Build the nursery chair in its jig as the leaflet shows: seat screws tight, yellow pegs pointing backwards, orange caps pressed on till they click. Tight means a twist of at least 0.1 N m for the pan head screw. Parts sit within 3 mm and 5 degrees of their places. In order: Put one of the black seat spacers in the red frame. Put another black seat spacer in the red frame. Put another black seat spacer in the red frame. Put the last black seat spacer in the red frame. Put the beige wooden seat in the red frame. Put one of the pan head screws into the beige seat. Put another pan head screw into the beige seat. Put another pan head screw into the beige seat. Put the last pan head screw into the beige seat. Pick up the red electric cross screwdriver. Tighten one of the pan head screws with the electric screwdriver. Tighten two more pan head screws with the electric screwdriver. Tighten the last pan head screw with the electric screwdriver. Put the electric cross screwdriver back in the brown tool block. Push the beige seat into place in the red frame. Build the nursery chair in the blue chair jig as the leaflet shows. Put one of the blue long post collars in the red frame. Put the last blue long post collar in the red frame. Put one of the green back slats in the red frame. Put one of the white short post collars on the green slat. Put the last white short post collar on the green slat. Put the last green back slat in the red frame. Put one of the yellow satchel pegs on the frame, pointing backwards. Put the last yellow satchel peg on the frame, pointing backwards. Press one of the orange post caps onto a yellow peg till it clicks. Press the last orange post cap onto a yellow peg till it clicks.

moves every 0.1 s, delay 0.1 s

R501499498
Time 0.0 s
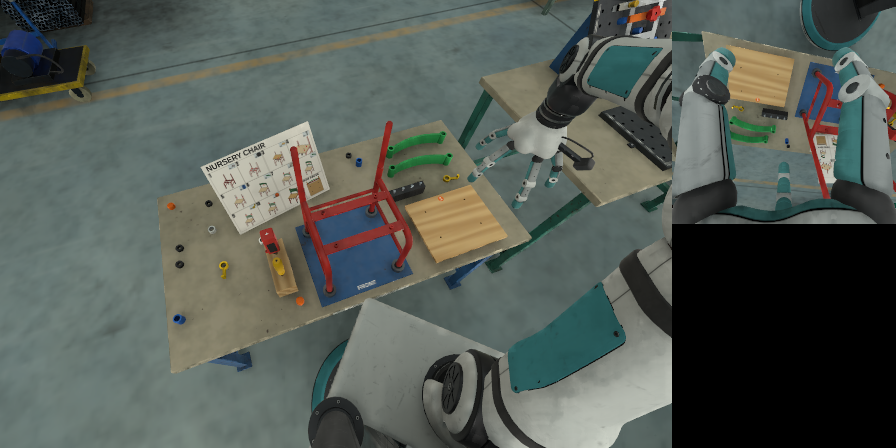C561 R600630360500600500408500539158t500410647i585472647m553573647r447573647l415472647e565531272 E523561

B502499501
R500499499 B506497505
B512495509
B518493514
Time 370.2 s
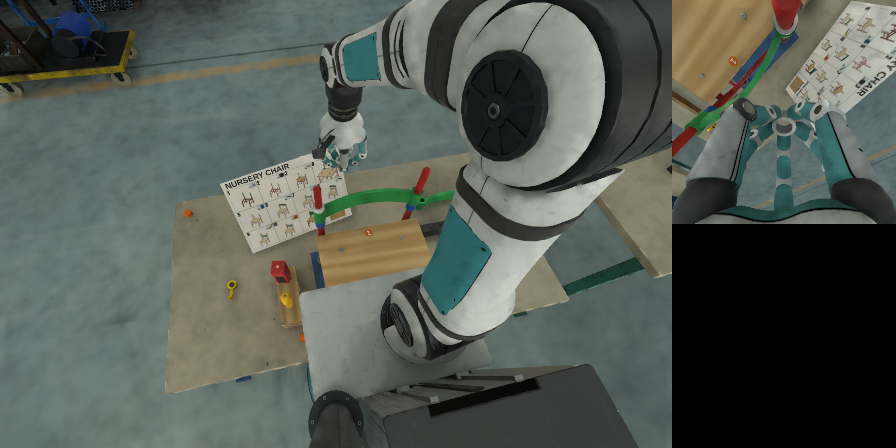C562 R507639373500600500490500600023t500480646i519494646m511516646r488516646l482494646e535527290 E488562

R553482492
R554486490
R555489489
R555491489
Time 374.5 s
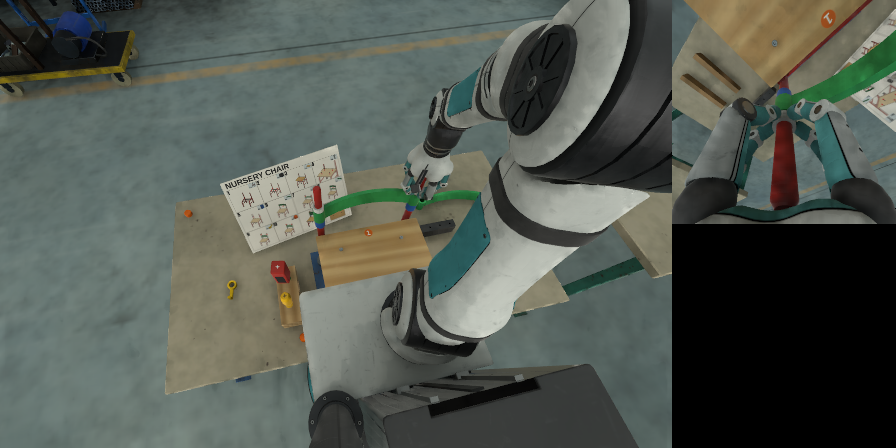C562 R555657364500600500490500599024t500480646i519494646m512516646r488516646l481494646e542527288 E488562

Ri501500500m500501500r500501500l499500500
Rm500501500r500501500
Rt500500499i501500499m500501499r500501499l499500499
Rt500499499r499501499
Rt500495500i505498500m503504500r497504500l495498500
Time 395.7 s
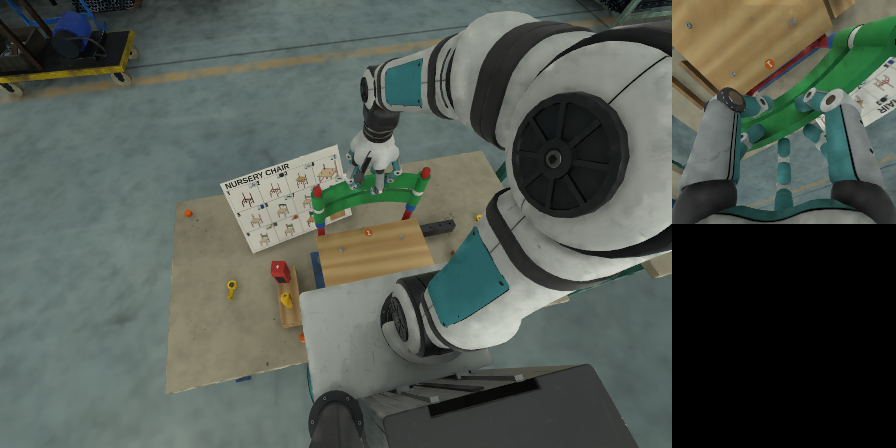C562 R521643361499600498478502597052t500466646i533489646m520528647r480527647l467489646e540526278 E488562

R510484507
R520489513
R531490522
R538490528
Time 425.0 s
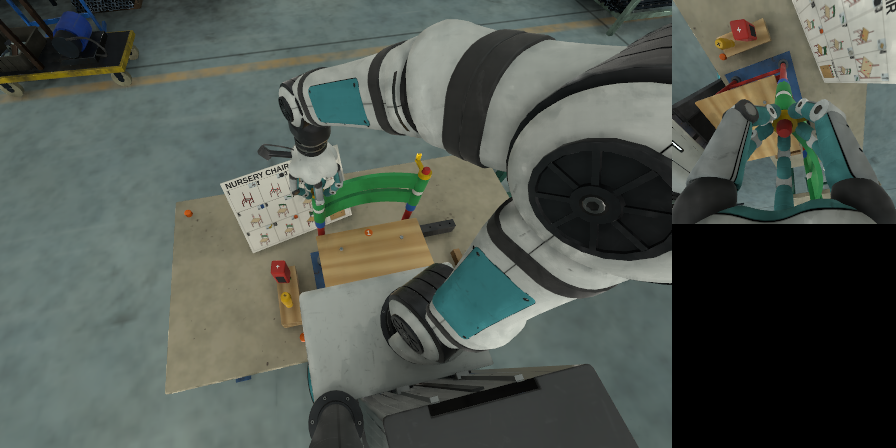C562 R489640350500600501587499550029t500480648i521494647m513520647r486519648l479493647e539526277 E488562

Rt500497500i503499500m502502500r499503500l497499500
Rt500492499i507498499m505505499r496505499l493497499
Rt500490499i509497500m506508499r495507499l490497500
Rm504505499r496505499l493497500
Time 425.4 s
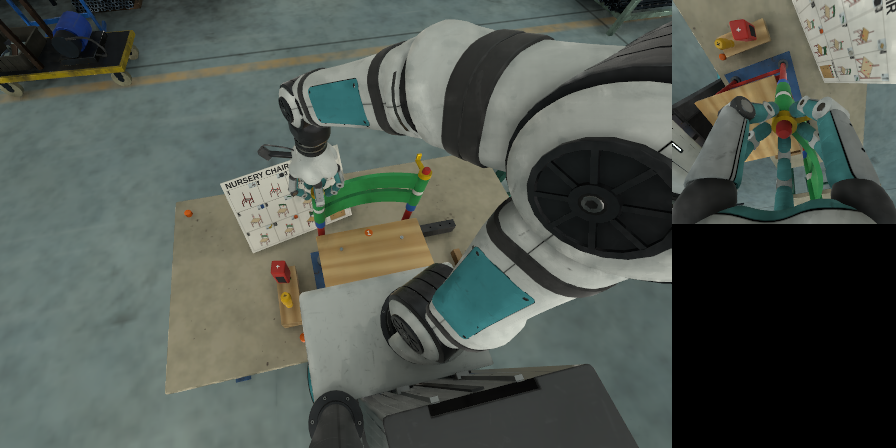C562 R489640350500600501587499550038t500474647i524493647m516522647r484522647l475492646e539526277 E488562

Ri504498500m502502500r498502500l497499501
Rt500499500
R502498500m500499500r500499500
R502491500
R501482499
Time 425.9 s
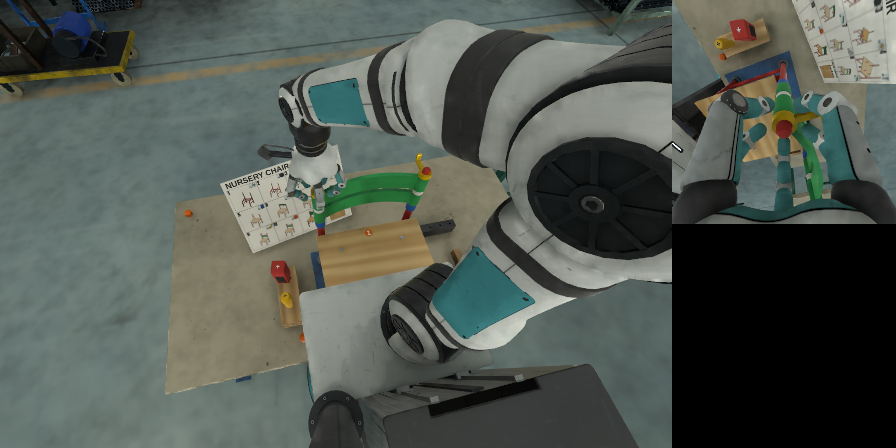C562 R489640350500600501587499550048t500469647i530490647m519526646r481526647l470490647e540526277 E488562

R501472499
R502466499
R501469499
R500478500
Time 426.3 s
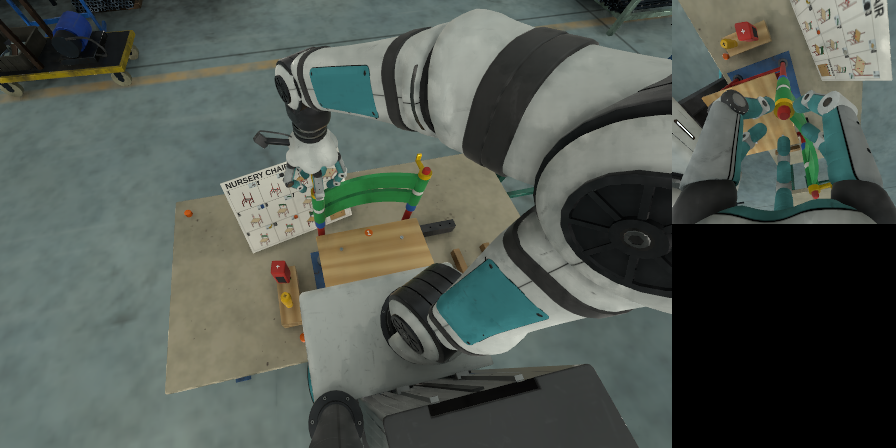C562 R489629350500600501587499550047t500469647i530490647m519525646r481525647l470490647e543526272 E488562

R500489501499500500500
hold
hold
hold
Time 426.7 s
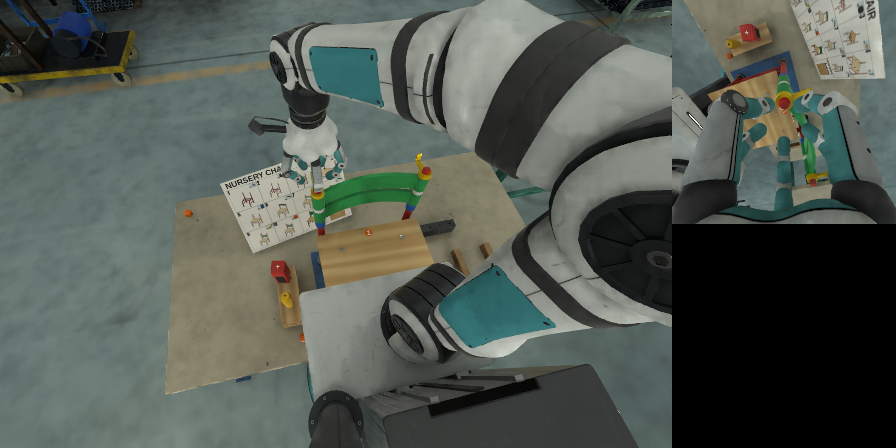C562 R489623350500600500587500550047t500469647i530490647m519525646r481525647l470490647e544526271 E488562

hold
hold
hold
R502500500
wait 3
B500502501
B501510504
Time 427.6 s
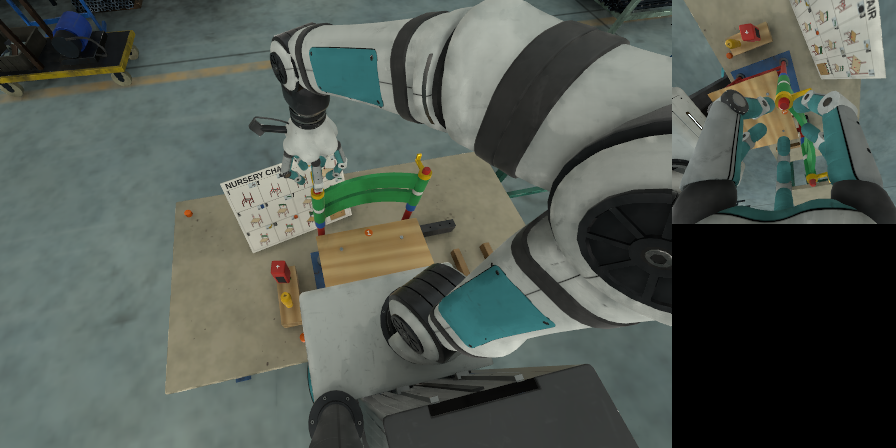C562 R489623350500600500587500550047t500469647i530490647m519525646r481525647l470490647e544526271 E488562

B502521508
B503532512
B504541516
B505549520
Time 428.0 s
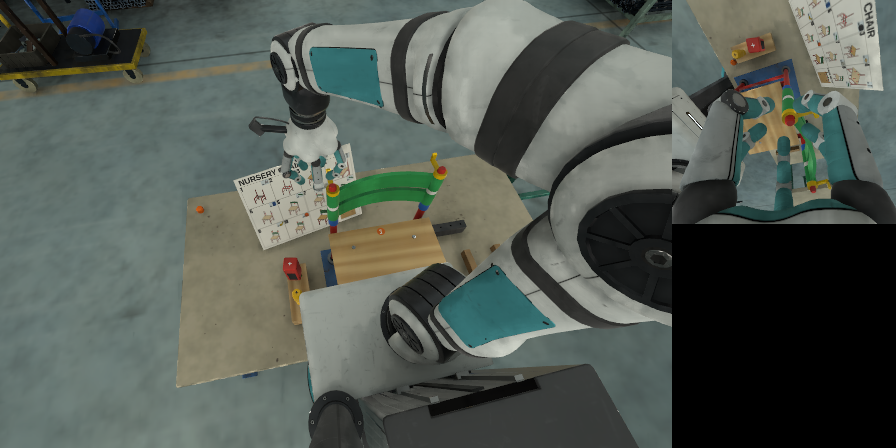C562 R489623350500600500587500550047t500469647i530490647m519525646r481525647l470490647e545527271 E488562

B505555522
B505559524
B505561525
B505561524
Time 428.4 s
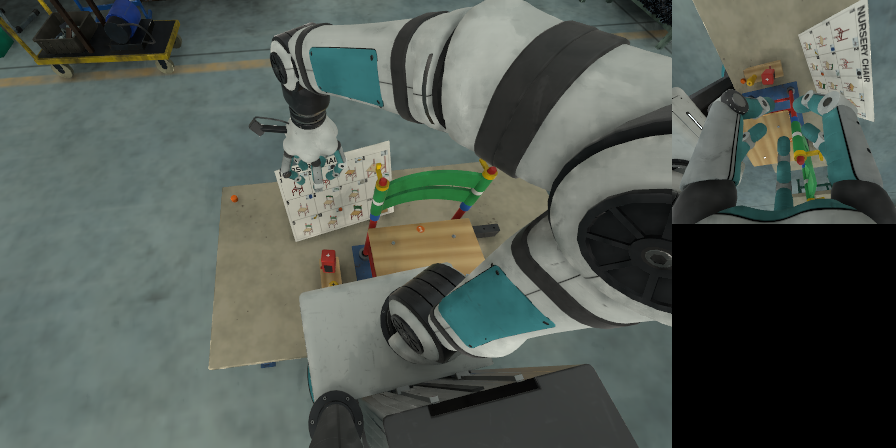C562 R489623350500600500587500550047t500469647i530490647m519525646r481525647l470490647e547526271 E488562

B505558523
B505554522
B504548520
B504540516
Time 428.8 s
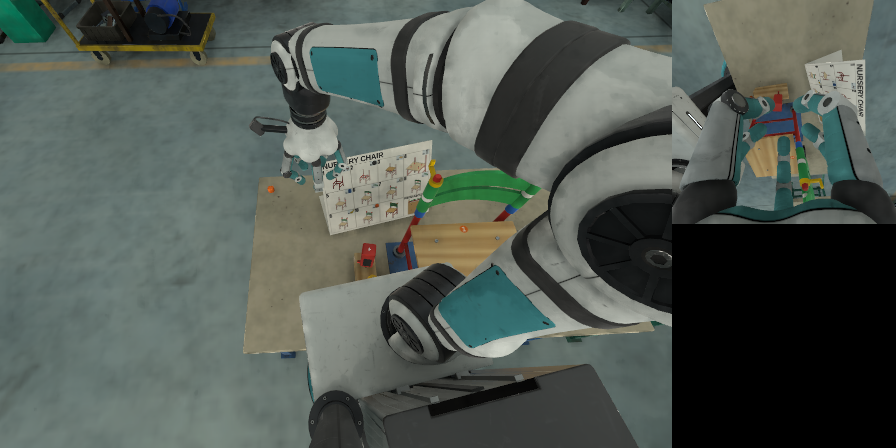C562 R490623350500600500587500550047t500469647i530490647m519525646r481525647l470490647e547526271 E488562

B503531512
B502520508
B501509504
hold
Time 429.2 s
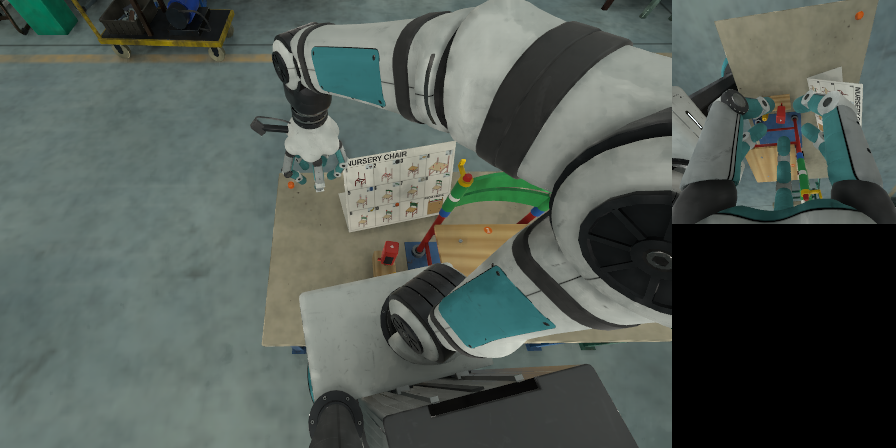C562 R490623350500600500587500550047t500469647i530490647m519525646r481525647l470490647e546526271 E488562

hold
hold
hold
hold
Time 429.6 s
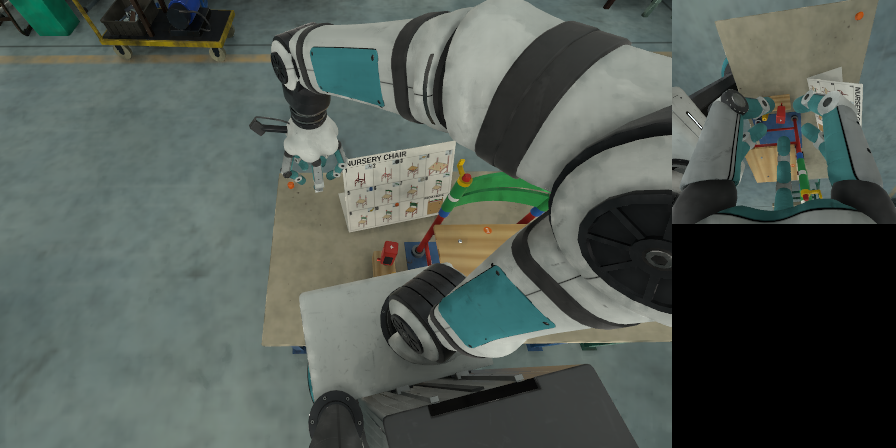C562 R489623350500600500587500550047t500469647i530490647m519525646r481525647l470490647e543526271 E488562

hold
hold
hold
R501502500
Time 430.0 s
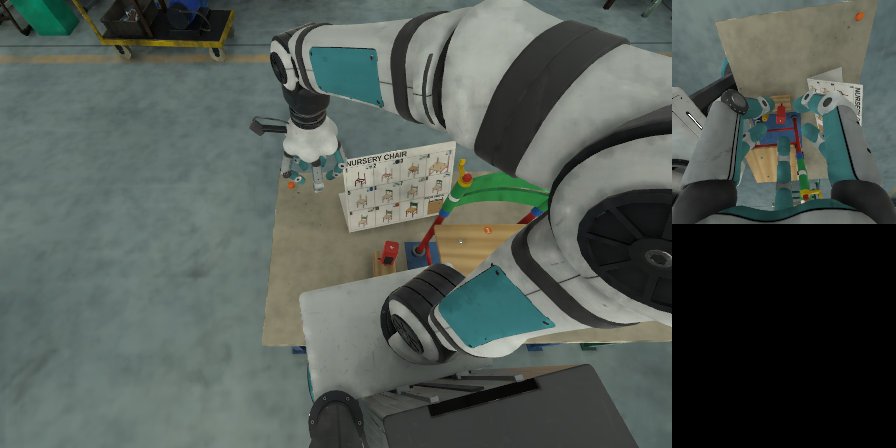C562 R489623350500600500587500550047t500469647i530490647m519525646r481525647l470490647e544526271 E488562

R501507500e500507500
R501513500e500515500
R501518499e500520499
R501522499e500521500
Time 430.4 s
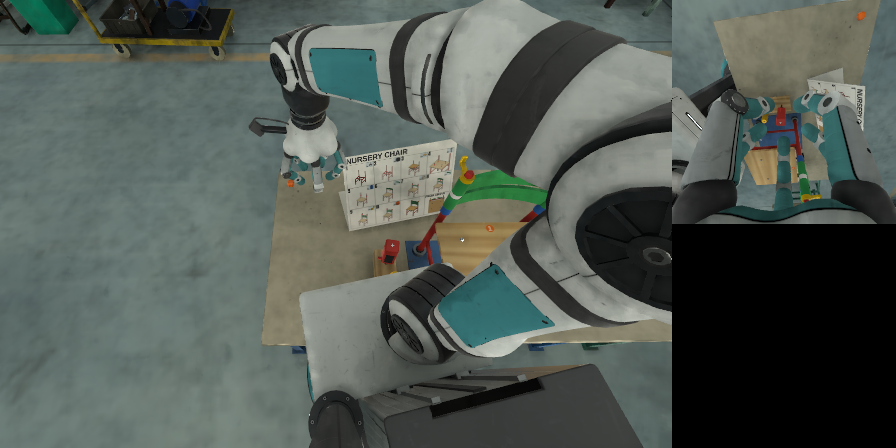C562 R489624350500600500587500550047t500469647i530490647m519525646r481525647l470490647e544525271 E488562

R502526500e499521501
R502523500e499521501
R502520500e500521500
R501519500e500521500
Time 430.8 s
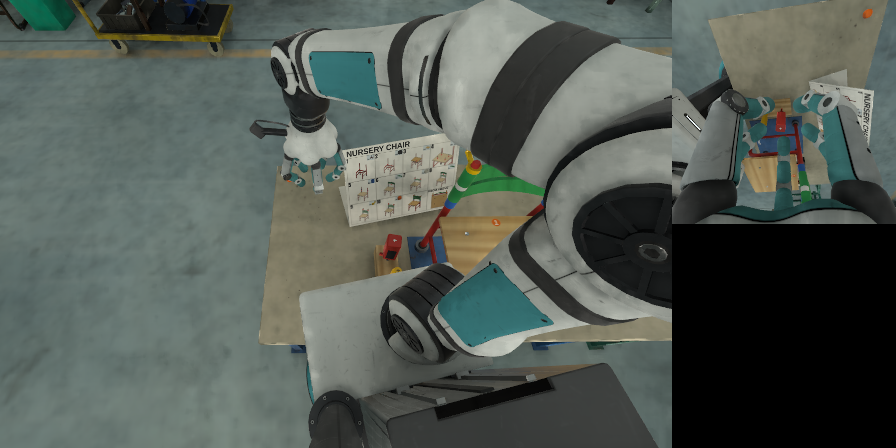C562 R489625350500600500587500550047t500469647i530490647m519525646r481525647l470490647e543525272 E488562

R501520500e500521500
R501521500e500521500
R502521500e500521500
R502520500e500521500
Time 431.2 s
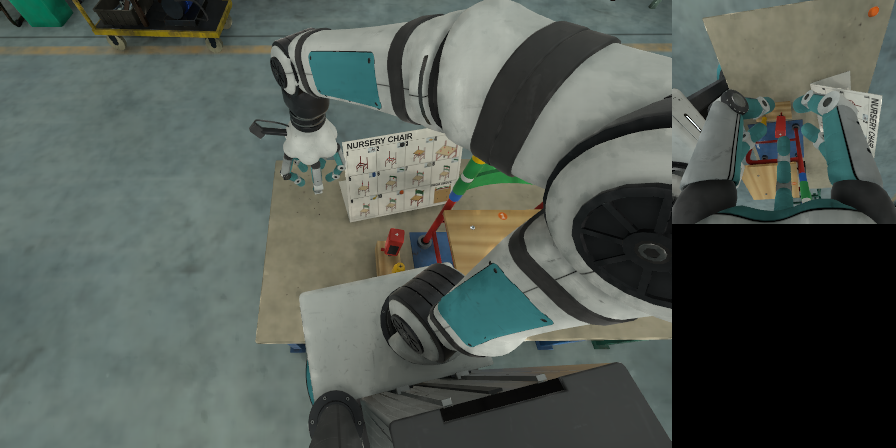C562 R489625350500600500587500550047t500469647i530490647m519525646r481525647l470490647e543525272 E488562

R502519499e500521499
R501520499e500521500
R501520500e500521500
R501520500e500521500
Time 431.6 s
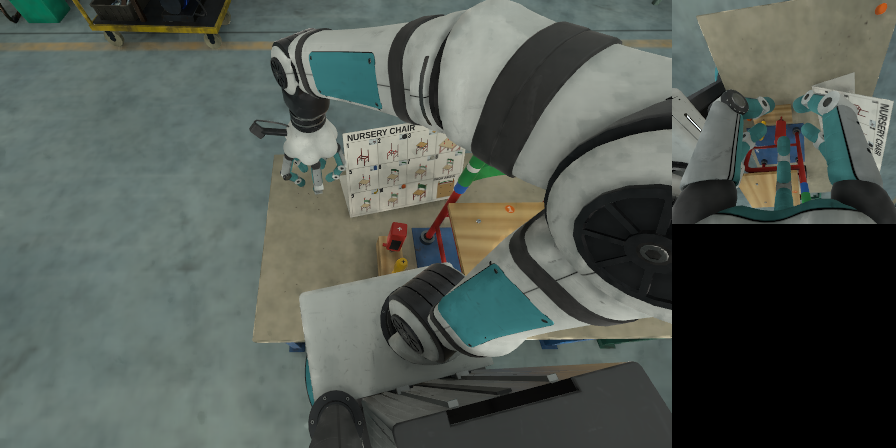C562 R489625350500600500587500550047t500469647i530490647m519525646r481525647l470490647e543525272 E488562

R501520500e500521500
R502519500e500521499
R502514500e501521498
R501508500e501514498
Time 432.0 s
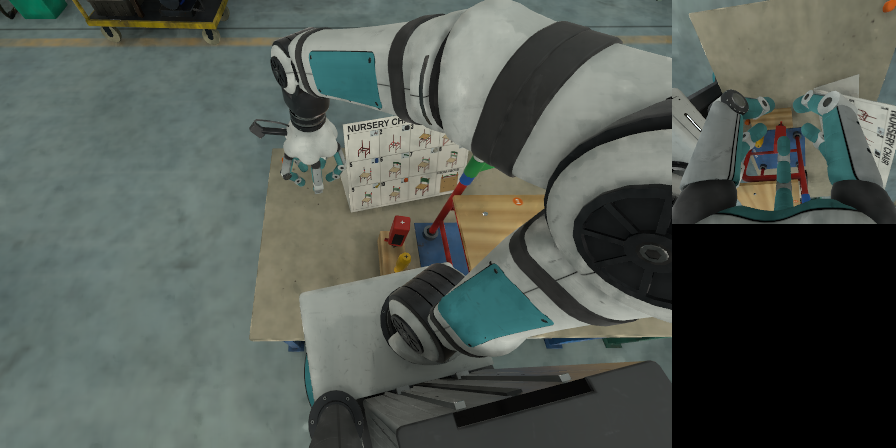C562 R489624350500600500587500550047t500469647i530490647m519525646r481525647l470490647e543525272 E488562

hold
hold
hold
hold
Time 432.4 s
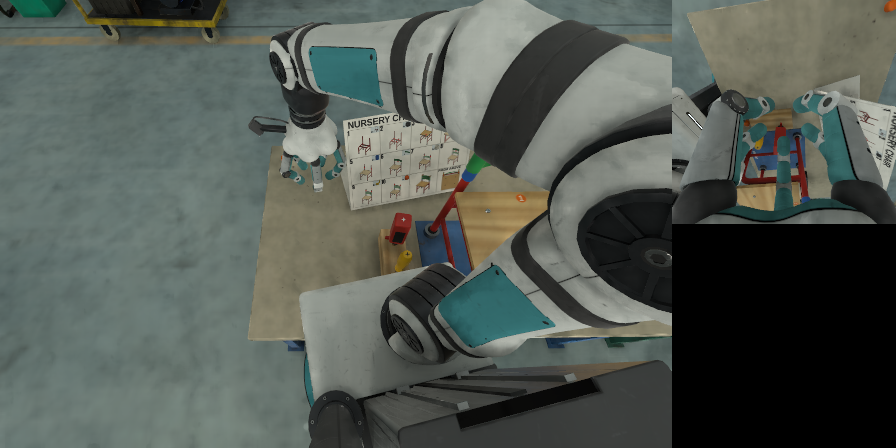C562 R489623350500600500587500550047t500469647i530490647m519525646r481525647l470490647e544526271 E488562

hold
R498504506
R495510514m500501500r500501500
R490517525
R486522533t500499500i501500500l499500500
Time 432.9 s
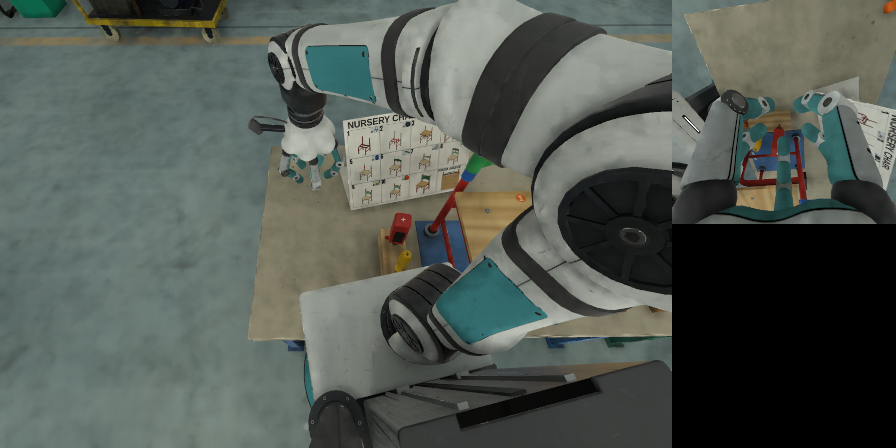C562 R488625353500600500587500550047t500469647i530490647m519525646r481525647l470490647e541526275 E488562

R484526538
R483528540r499501500
R482528541t500499500i501500500
R483528541t500499500i501499500m501501500l499499500
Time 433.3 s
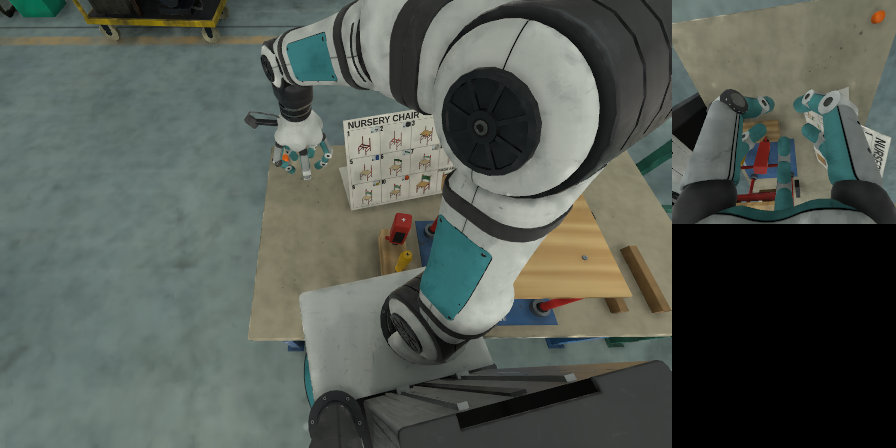C562 R481636369501600499587500550049t500468647i530490647m519526646r481526647l469490647e530528292 E488562

R483529540
R483529540t500499500i501499500l499499500
R483530539i501500500
R484530539t500499500i501500500m501501500r499501500l499500500
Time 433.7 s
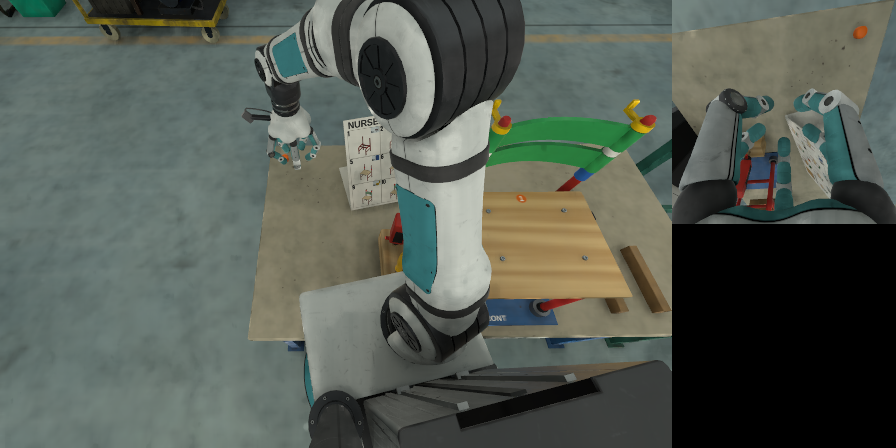C562 R473649386501600499587500550051t500467647i531489647m520527646r481527647l469489647e519536311 E488562

R484531539i501500500
R484531539t500499500i501500500l499500500
R485532538501499501500i501500500l499500500
R486533537t500499500i501500500m500501500
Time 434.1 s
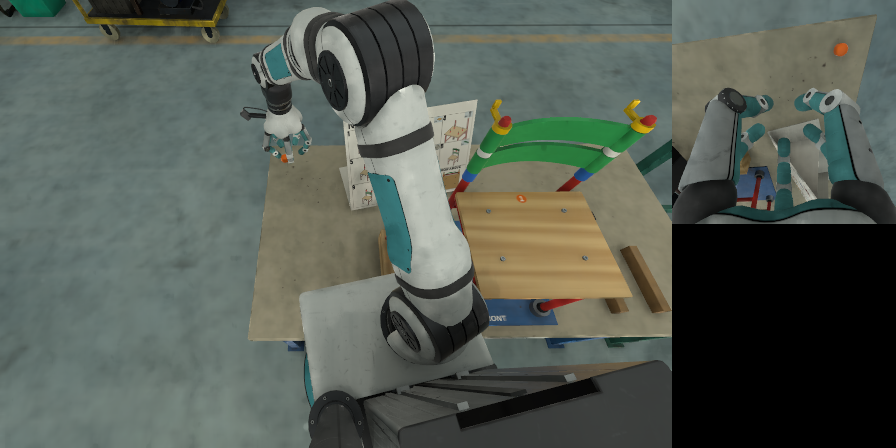C562 R465663403501600499587500550053t500466647i532489647m520528647r480528647l468489647e510549327 E488562

R487535536r499501500l499500500
R487536536t500499500i501500500m501501500
R488537535l499500500
R488537534
